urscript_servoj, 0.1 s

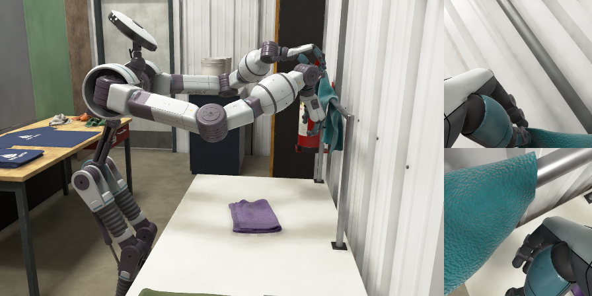R joints 98 17 -48 64 62 -102 94, 901 -32 1140, -20 66 -72, 51 -56 -65, 35, tips 21 30 153, 30 85 154, 6 86 154. L joints 105 33 -60 94 16 -66 58, 953 107 1387, 74 1 -67, -67 0 -74, 0, tips 26 -44 155, 31 -65 155, 6 -59 151. Torso joints 486. Base. Camera 757 -1805 1502, -13 96 -26, 99 14 0
servoj([1.7077, 0.2966, -0.8351, 1.1124, 1.0899, -1.7824, 1.6423]) # right
rq_move(180) # right
set_thumb([0.021, 0.030, 0.153]) # right
set_index([0.030, 0.085, 0.154]) # right
set_middle([0.006, 0.086, 0.154]) # right
servoj([1.8399, 0.5803, -1.0541, 1.6483, 0.2724, -1.1434, 1.0108]) # left
rq_move(255) # left
set_thumb([0.026, -0.044, 0.155]) # left
set_index([0.031, -0.065, 0.155]) # left
set_middle([0.006, -0.059, 0.151]) # left
set_torso([0.486])
set_base([0.000, 0.000, 0.0000])

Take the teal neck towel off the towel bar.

servoj([1.6796, 0.3318, -0.8245, 1.1935, 1.0786, -1.7637, 1.6620]) # right
set_index([0.030, 0.086, 0.154]) # right
servoj([1.8430, 0.5762, -1.0532, 1.6461, 0.2735, -1.1473, 1.0087]) # left
set_thumb([0.026, -0.084, 0.138]) # left
set_index([0.029, -0.041, 0.144]) # left
set_middle([0.007, -0.055, 0.149]) # left
